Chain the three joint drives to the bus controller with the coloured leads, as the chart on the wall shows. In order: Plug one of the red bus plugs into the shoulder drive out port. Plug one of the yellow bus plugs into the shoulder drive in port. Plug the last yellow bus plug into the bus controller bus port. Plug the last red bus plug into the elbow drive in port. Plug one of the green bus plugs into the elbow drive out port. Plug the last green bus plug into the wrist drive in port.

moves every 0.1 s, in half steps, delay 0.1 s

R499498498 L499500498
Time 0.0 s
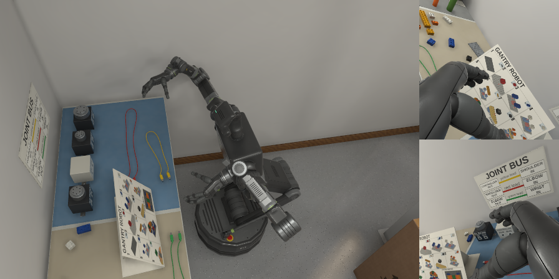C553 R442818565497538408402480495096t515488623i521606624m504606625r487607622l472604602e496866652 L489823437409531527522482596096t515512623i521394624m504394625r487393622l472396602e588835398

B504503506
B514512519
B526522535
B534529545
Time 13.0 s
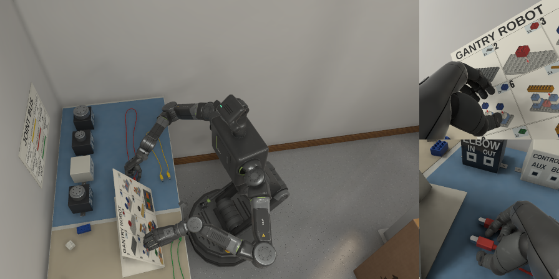C553 R410906494510588454401503485015t515525624i515567625m507544575r490540566l478539559e457880593 L447869396443582495576555536032t515476624i521430625m504430625r488430622l472427609e564851373

Ri499502500 L500498500
R501502502502500499500
hold
hold
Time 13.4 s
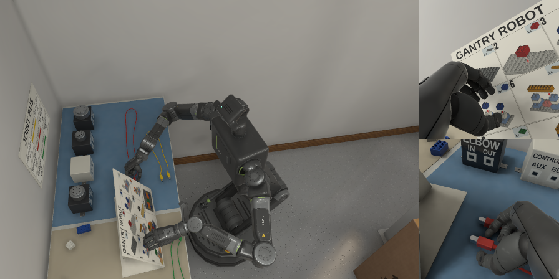C553 R410907494510588454401503485015t515525624i516566625m507544575r490540566l478539559e457880593 L447869396443582495576555536032t515476624i521430625m504430625r488430622l472427609e564851373

R500498500t500502500i499500500
Rt500505500i500497500
hold
Ri500496500 L501498502
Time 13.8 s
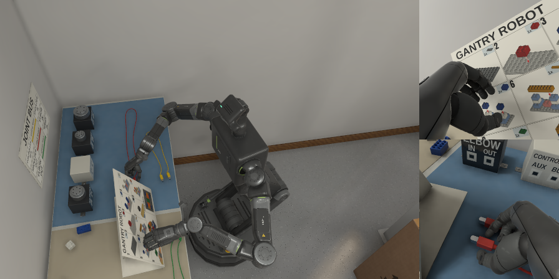C553 R410907494510588454401503485012t515528624i515566625m507544575r490540566l478539559e457880593 L447869396443582495576555536032t515476624i521430625m504430625r488430622l472427609e564851373

Rt499504500i500496500
Ri500496500
Rt500503500i501496500
Rt500504500i500496500
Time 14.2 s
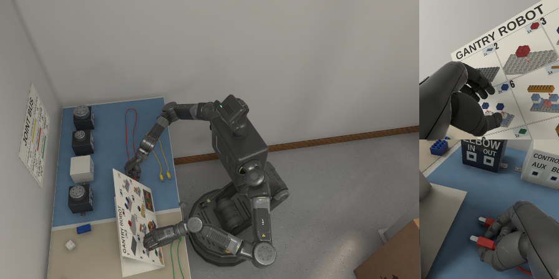C553 R410907494510588454401504485006t515532624i515562625m507544575r490540566l478539559e457880593 L447869396443582495576555536032t515476624i521430625m504430625r488430622l472427609e564851373

Rt500504500i500496500
Rt500499500i500499500
Rt501506498i501493498m500500499r500500499
Rt502514495i503486494m500500497r500500497l501500497
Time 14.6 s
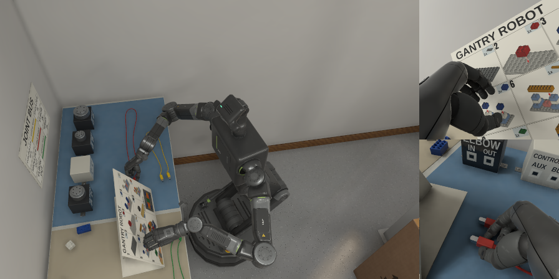C553 R410907494510588454401504485004t515533625i515560626m507544575r490540566l478539559e457880593 L447869396443582495576555536032t515476624i521430625m504430625r488430622l472427609e564851373

Rt502517494i503484494
Rt501510497i501491497m500500497r500500497
Rt501507498i501494498m500500497r500500497l501500498
Rm500500497l500500498
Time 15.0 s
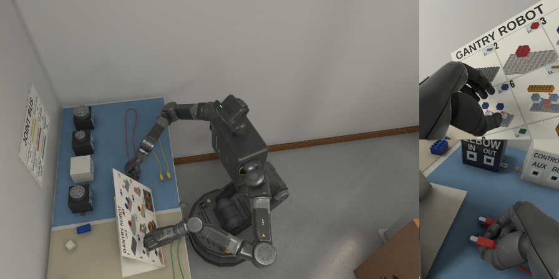C553 R410907494510588454401504485002t515535624i516559625m507544571r491540563l479539557e457880593 L447869396443582495576555536032t515476624i521430625m504430625r488430622l472427609e564851373

R501494502i501493498m500500497r500500497l500500498
R501476504m500500497r500500497l500500498 L503498500
R501454510 L507498499
R508440525m500500497r499501497l500501498 L510498499
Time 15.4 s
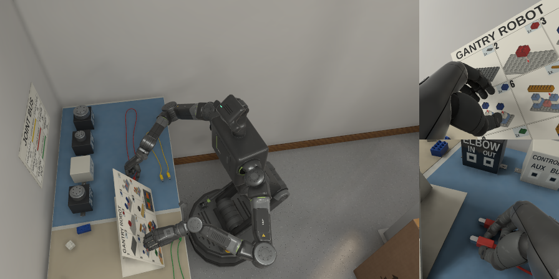C553 R410904494510588454401504485002t515535624i516559625m507544568r491540559l479540554e456879593 L447869396443582495576555536032t515476624i521430625m504430625r488430622l472427609e565851373

R520444543500498500500 L512498498
R535460564500494500500m500500497l500501498 L510498499
R547478578499494498500t500508497i501492497m500500497r500501499 L510498499
R546488574499494498500m500501498l500501499 L508498501
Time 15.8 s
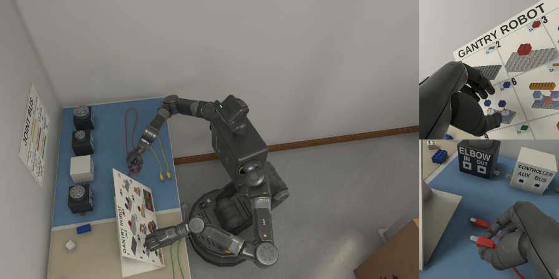C553 R415895503511588455401503483002t515535624i516559625m507544565r490541557l478541552e457872600 L448869395443582496576555536032t515476624i521430625m504430625r488430622l472427609e567850373

R537492557t501510497i502490497r500502499 L507498499
R521498532500496500500t501512496i502488496 L504498499
Rt501507498i501493498m500500499
Rr500501499
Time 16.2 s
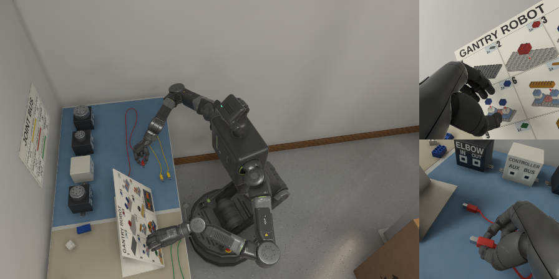C553 R422894513512588454402503481002t515535623i516559625m507545563r490542556l478542551e465863614 L450869395443582495575555536032t515476624i521430625m504430625r488430622l472427609e568850373

R499498498
hold
hold
hold
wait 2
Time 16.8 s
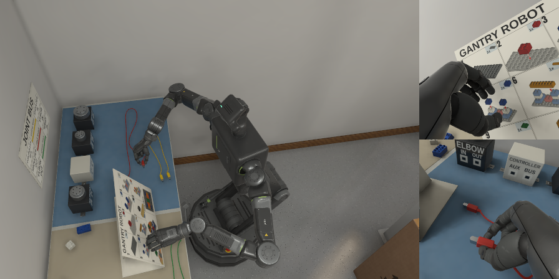C553 R421894513512588454402503480002t515535624i516559625m507545562r490543556l478542551e465863614 L450869395443582495576555536032t515476624i521430625m504430625r488430622l472427609e568850373

hold
hold
hold
hold
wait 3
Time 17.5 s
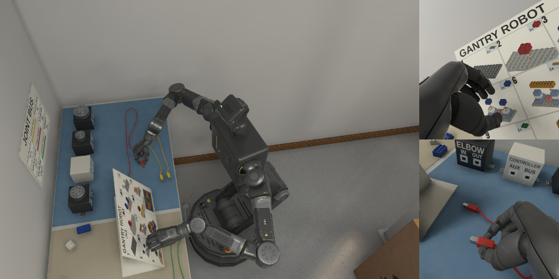C553 R421894513512588454402503480002t515535624i516559625m507545562r490543556l478542551e465863614 L450869395443582495576555536032t515476624i521430625m504430625r488430622l472427609e568850373

hold
hold
hold
hold
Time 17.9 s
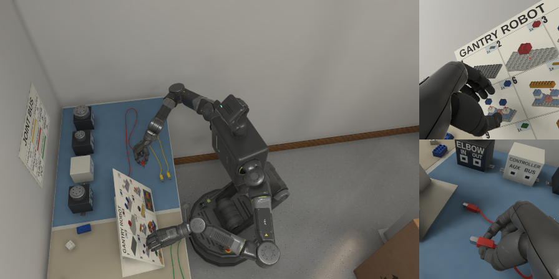C553 R421894513512588454402503480002t515535624i516559625m507545562r490543556l478542551e465863614 L450869395443582495576555536032t515476624i521430625m504430625r488430622l472427609e568850373

R500510500
R500522500
R501530502
R501530502
R500530500
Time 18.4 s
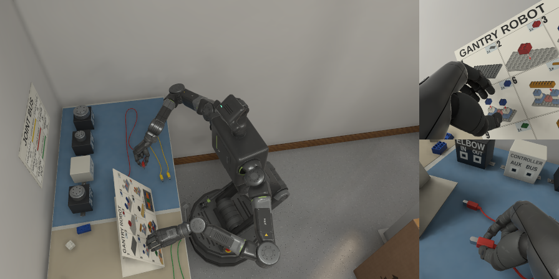C553 R421898513512588454402504480002t515535624i516558625m507545562r490543556l478542551e466864614 L450869395443582495576555536032t515476624i521430625m504430625r488430622l472427609e568850373

R500530500 L502498499
R498530501
R501528502
hold
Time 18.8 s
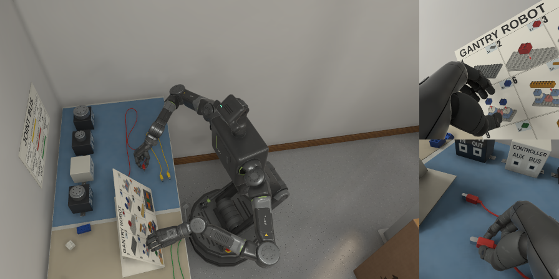C553 R421904513512588454402504480002t515535623i516558625m507545562r490543556l478542551e467866614 L450869395443582495576555536032t515476624i521430625m504430625r488430622l472427609e568850373

R500504500
hold
hold
hold
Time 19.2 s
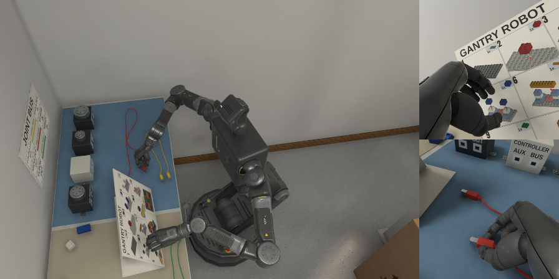C553 R421906513512588454402503480002t515535623i516558625m507545562r490543556l478542551e467867614 L450869395443582495576555536032t515476624i521430625m504430625r488430622l472427609e568850373

hold
hold
hold
hold
Rt499506499i501493498
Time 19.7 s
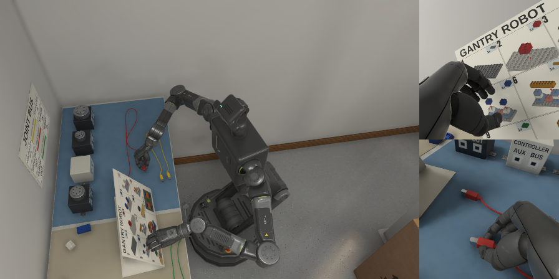C553 R421906513512588454402503480001t515535623i516558625m507545562r490543556l478542551e467867614 L450869395443582495576555536032t515476624i521430625m504430625r488430622l472427609e568850373

hold
hold
Rt500508498i501493498
hold
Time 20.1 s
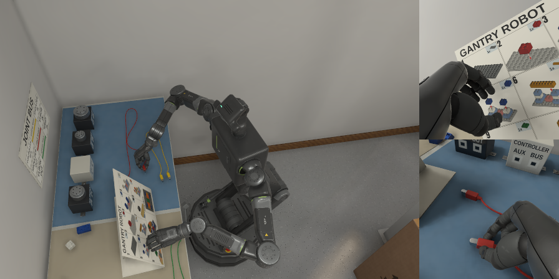C553 R421906513512588454402503480001t514535624i516557625m507545562r490543556l478542551e467867614 L450869395443582495576555536032t515476624i521430625m504430625r488430622l472427609e568850373

hold
hold
Ri502492498
hold
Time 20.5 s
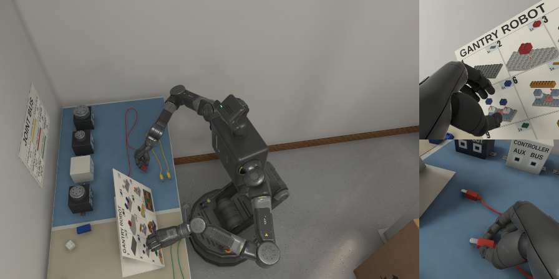C553 R421906513512588454402503480000t514536624i516558625m507545562r490543556l478542551e467867614 L450869395443582495576555536032t515476624i521430625m504430625r488430622l472427609e568850373

hold
hold
hold
hold
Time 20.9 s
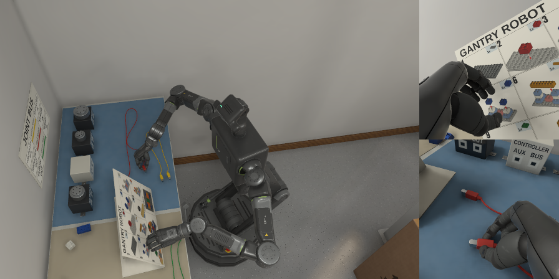C553 R421906513512588454402503480000t514536624i517557625m507545562r490543556l478542551e467867614 L450869395443582495576555536032t515476624i521430625m504430625r488430622l472427609e568850373

Rt502508498i500492497
hold
hold
hold
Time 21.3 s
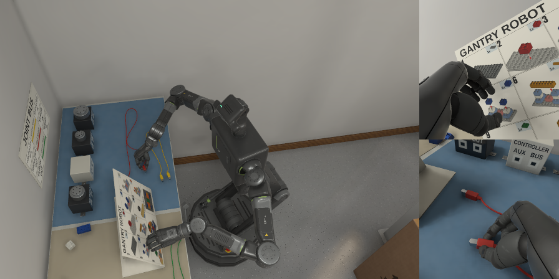C553 R421906513512588454402503480000t515536624i516557625m507545562r490543556l478542551e467867614 L450869395443582495576555536032t515476624i521430625m504430625r488430622l472427609e568850373

hold
hold
hold
hold
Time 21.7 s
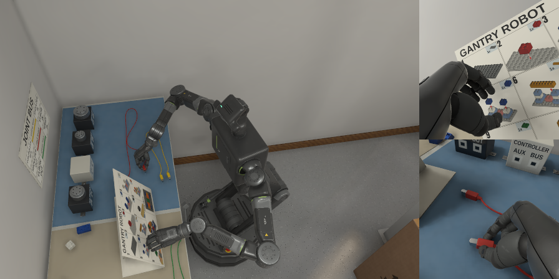C553 R421906513512588454402503480000t515536624i516557625m507545562r490543556l478542551e467867614 L450869395443582495576555536032t515476624i521430625m504430625r488430622l472427609e568850373

hold
hold
hold
hold
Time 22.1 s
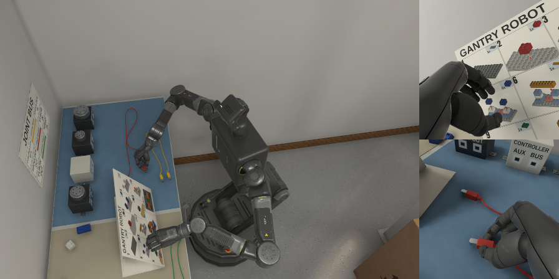C553 R421906513512588454402503480000t515536624i516557625m507545562r490543556l478542551e467867614 L450869395443582495576555536032t515476624i521430625m504430625r488430622l472427609e568850373

hold
hold
hold
hold
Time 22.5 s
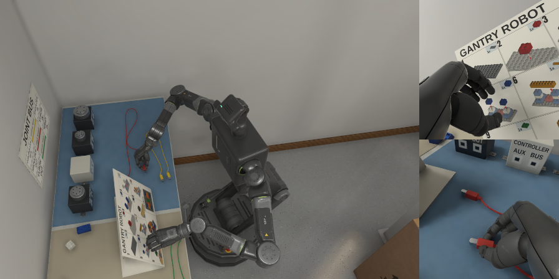C553 R421906513512588454402503480000t515536624i516557625m507545562r490543556l478542551e467867614 L450869395443582495576555536032t515476624i521430625m504430625r488430622l472427609e568850373

hold
hold
hold
hold
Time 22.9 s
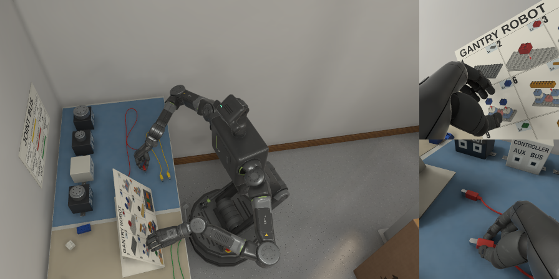C553 R421906513512588454402503480000t515536624i516557625m507545562r490543556l478542551e467867614 L450869395443582495576555536032t515476624i521430625m504430625r488430622l472427609e568850373

hold
hold
hold
hold
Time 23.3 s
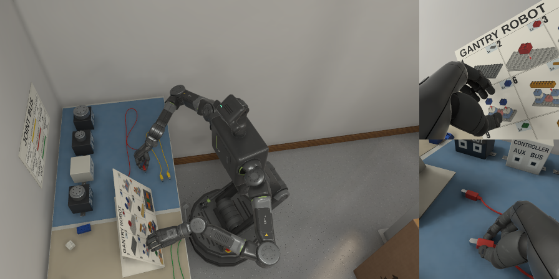C553 R421906513512588454402503480000t515536624i516557625m507545562r490543556l478542551e467867614 L450869395443582495576555536032t515476624i521430625m504430625r488430622l472427609e568850373

hold
Lt500501500i500499500m500501500
Lt500507501i499491502m500509495r500504498l500501500
Lt500520502i497478502m501521480r501518487l503513496
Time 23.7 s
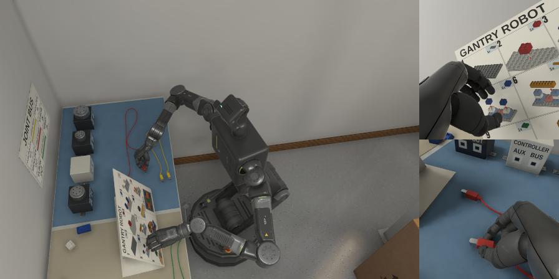C553 R421906513512588454402503480000t515536624i516557625m507545562r490543556l478542551e467867614 L450869395443582495576555536032t515477624i521429625m504430625r488430622l472427609e568850373

Lt500530500i495470499m502526461r502531466l506528483
Lt500528498i495475497m502518460r502526456l506531464
Lt500518496i497485496m501505471r502512461l503521458
Lm501500486r500501477
